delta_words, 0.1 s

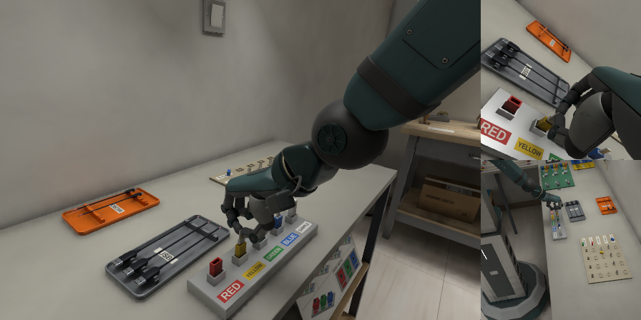R 15 263 364, -8 100 5, -66 -9 74, 0, tips 18 39 106, 20 52 108, 6 45 62. Base. Camera 328, 2 35 94, 100 -5 0

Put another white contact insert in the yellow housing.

R down 1 tipaway 1 open 1t501505498i501496498m500500500 B500500500
